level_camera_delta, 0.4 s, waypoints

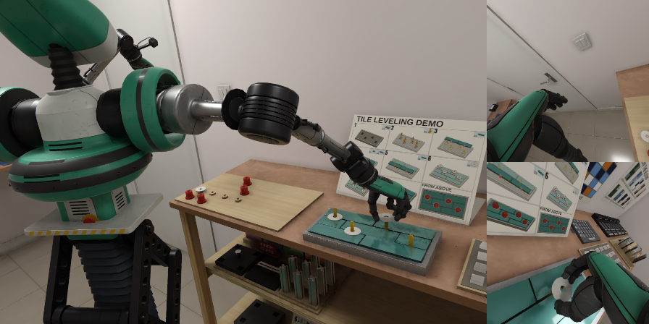R 331 485 803, 3 100 2, 100 -3 -6, 35, tips 16 16 124, 23 66 126, 6 65 125, -10 43 56, -22 42 51. L -380 118 1342, 0 100 0, -18 0 -98, 96, tips 15 12 123, 21 -106 124, 4 -106 125, -13 -107 122, -28 -104 102. Base. Camera 1412, -4 33 94, 99 13 0

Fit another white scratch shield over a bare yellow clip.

R501506500501502499484t501508499i500493499m500498499r500500500l500500500 L500500500 B500500500
